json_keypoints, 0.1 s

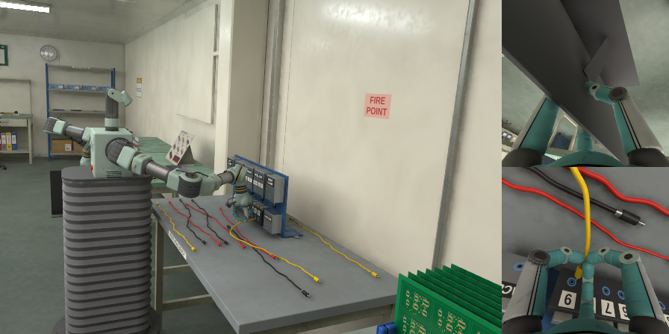R 589 -376 40, 19 -2 -98, 15 99 1, 3, tips 0 -11 134, 8 5 134, -4 7 130. L -63 678 51, -2 25 -97, 3 -97 -25, 0, tips 0 7 146, 5 -6 146, -4 -6 145. Base. Camera -181 -2112 650, 40 90 -18, 91 -40 6
{"right": {"points": [566.8, -373.7, 157.6, 587.7, -386.9, 39.6, 591.0, -364.6, 39.8], "thumb": [0.0, -10.7, 134.4], "index": [7.9, 5.0, 134.1], "middle": [-3.7, 6.8, 129.7]}, "left": {"points": [-61.0, 647.2, 167.3, -62.8, 668.0, 48.7, -63.4, 687.3, 53.7], "thumb": [0.0, 6.7, 146.5], "index": [4.6, -6.1, 146.3], "middle": [-4.3, -6.3, 145.2]}, "base": [0.0, 0.0, 0.000]}

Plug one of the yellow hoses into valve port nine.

{"right": {"points": [563.1, -374.9, 158.1, 583.9, -386.5, 40.0, 586.9, -366.7, 40.3], "thumb": [0.0, -3.7, 130.4], "index": [-0.1, 0.0, 129.1], "middle": [-5.7, 3.8, 129.6]}, "left": {"points": [-62.3, 646.0, 170.7, -63.0, 639.4, 44.8, -65.6, 714.2, 64.7], "thumb": [0.0, -30.7, 114.1], "index": [-35.4, 20.8, 97.1], "middle": [33.6, 19.7, 99.0]}}
